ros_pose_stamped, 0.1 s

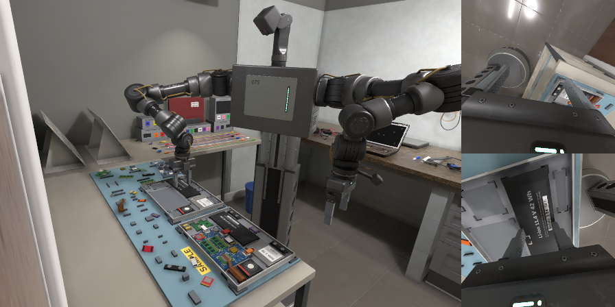R 287 -325 45, 1 0 -100, -91 42 -1, 54. L 398 339 159, 0 0 -100, 97 -26 0, 110. Base. Camera 1182 363 570, -85 -42 -32, -46 89 5
right_pose: {position: {x: 0.2868, y: -0.3249, z: 0.0452}, orientation: {x: -0.536, y: 0.844, z: -0.004, w: 0.001}}
right_gripper: {position: 0.0543}
left_pose: {position: {x: 0.3977, y: 0.3385, z: 0.1589}, orientation: {x: 0.793, y: 0.609, z: 0.000, w: 0.002}}
left_gripper: {position: 0.1100}
base: {forward: 0.0000, left: 0.0000, turn_left: 0.000}

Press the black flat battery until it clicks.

right_pose: {position: {x: 0.2862, y: -0.3256, z: 0.0381}, orientation: {x: -0.536, y: 0.844, z: -0.004, w: 0.001}}
left_pose: {position: {x: 0.3975, y: 0.3381, z: 0.1592}, orientation: {x: 0.793, y: 0.609, z: 0.000, w: 0.002}}
